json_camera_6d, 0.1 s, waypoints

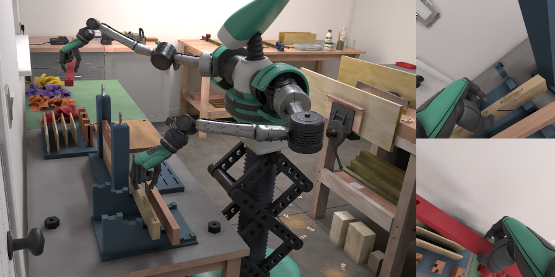R -603 -302 1864, -6 93 35, -97 3 -25, 15, tips 14 26 124, 15 66 125, 7 45 63, -10 43 56, -22 42 51. L -188 138 1248, -14 93 34, 92 0 39, 17, tips 15 -25 124, 15 -69 126, 7 -43 74, -10 -41 66, -22 -39 60. Base. Camera 737, 6 -93 -36
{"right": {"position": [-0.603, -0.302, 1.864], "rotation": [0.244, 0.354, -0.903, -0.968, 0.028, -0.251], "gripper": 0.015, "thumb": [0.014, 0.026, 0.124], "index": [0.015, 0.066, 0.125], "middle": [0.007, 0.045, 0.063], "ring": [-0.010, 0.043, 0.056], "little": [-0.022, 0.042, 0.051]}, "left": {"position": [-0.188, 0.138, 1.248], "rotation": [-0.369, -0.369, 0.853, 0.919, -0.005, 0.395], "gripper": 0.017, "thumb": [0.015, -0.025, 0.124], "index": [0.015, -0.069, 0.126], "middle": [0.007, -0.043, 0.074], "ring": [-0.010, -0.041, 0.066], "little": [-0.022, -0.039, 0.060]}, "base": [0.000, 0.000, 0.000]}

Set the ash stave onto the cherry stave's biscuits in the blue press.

{"right": {"position": [-0.603, -0.302, 1.864], "rotation": [0.232, 0.359, -0.904, -0.971, 0.026, -0.239], "gripper": 0.001, "thumb": [0.020, 0.065, 0.106], "index": [0.023, 0.028, 0.106], "middle": [0.007, 0.044, 0.064], "ring": [-0.010, 0.043, 0.056], "little": [-0.021, 0.041, 0.051]}, "left": {"position": [-0.188, 0.160, 1.244], "rotation": [-0.379, -0.383, 0.842, 0.916, -0.023, 0.401], "gripper": 0.017, "thumb": [0.015, -0.024, 0.124], "index": [0.015, -0.069, 0.126], "middle": [0.006, -0.043, 0.074], "ring": [-0.010, -0.041, 0.065], "little": [-0.022, -0.039, 0.060]}, "base": [0.000, 0.000, 0.000]}
